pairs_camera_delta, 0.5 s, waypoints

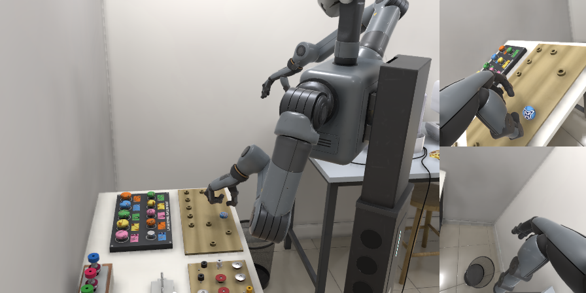R 235 -202 1876, -2 93 37, -84 -22 50, 96, tips 17 -13 122, 29 106 123, 6 107 125, -18 107 121. L 4 200 1555, -2 93 37, 98 9 -15, 19, tips 18 -21 107, 26 -71 109, 6 -44 75, -13 -40 67. Base. Camera 818, 2 -93 -37

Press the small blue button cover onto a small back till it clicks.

R: position x=-1 y=+0 z=+0 | L: position x=+9 y=+12 z=+10 rotation rx=+0.1 ry=+0.2 rz=-0.2 grip=-1 thumb thumb_x=+0 thumb_y=+0 thumb_z=+0 index index_x=+0 index_y=+1 index_z=+0 middle middle_x=+0 middle_y=+0 middle_z=+0 ring ring_x=+0 ring_y=+0 ring_z=+0 | base forward=+0 left=+0 turn_left=+0.0
